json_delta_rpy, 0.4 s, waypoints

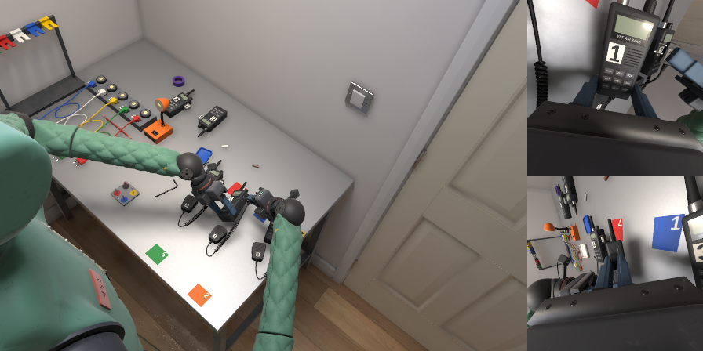R 686 185 98, 0 78 -62, 27 -60 -75, 9. L 602 219 60, 26 -59 -77, 32 -70 64, 58. Base. Camera 163 -359 1256, 43 42 -80, 77 -63 9

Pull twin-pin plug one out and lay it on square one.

{"right": {"position": {"x": 0.9, "y": -3.6, "z": 2.5}, "rotation": {"roll": 0.0, "pitch": -0.1, "yaw": -0.1}, "grip": 0.00}, "left": {"position": {"x": 0.4, "y": 0.1, "z": 0.9}, "rotation": {"roll": 0.1, "pitch": -0.1, "yaw": 0.0}, "grip": 0.42}}
